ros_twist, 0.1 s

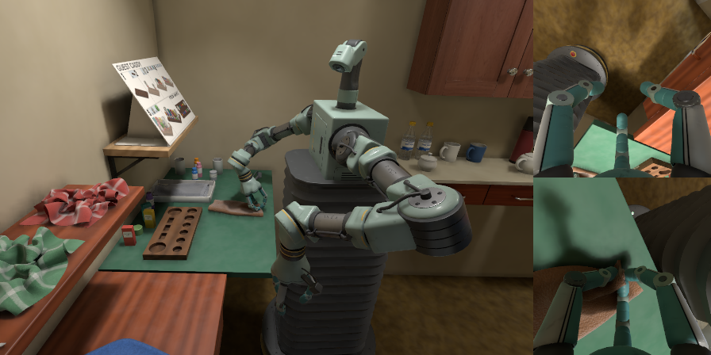R 292 -179 823, -39 4 -92, -41 89 21, 8, tips 0 -15 144, 10 6 143, -8 6 142. L 245 416 904, 0 0 -100, 50 87 0, 60, tips 0 38 146, 33 -19 146, -33 -19 146. Base. Camera 358 964 1511, -7 -90 -43, -100 7 4

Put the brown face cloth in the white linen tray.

right_twist: {linear: {x: 0.045, y: -0.002, z: 0.143}, angular: {x: 0.00, y: 0.00, z: 0.00}}
right_gripper: {position: 0.000}
right_thumb: {thumb_x: 0.000, thumb_y: 0.000, thumb_z: 0.000}
right_index: {index_x: 0.000, index_y: 0.000, index_z: 0.000}
right_middle: {middle_x: 0.000, middle_y: 0.000, middle_z: 0.000}
left_twist: {linear: {x: 0.002, y: 0.004, z: -0.002}, angular: {x: 0.00, y: 0.00, z: 0.00}}
left_gripper: {position: 0.060}
left_thumb: {thumb_x: 0.000, thumb_y: 0.000, thumb_z: 0.000}
left_index: {index_x: 0.000, index_y: 0.000, index_z: 0.000}
left_middle: {middle_x: 0.000, middle_y: 0.000, middle_z: 0.000}
cmd_vel: {linear: {x: 0.000, y: 0.000}, angular: {z: 0.00}}
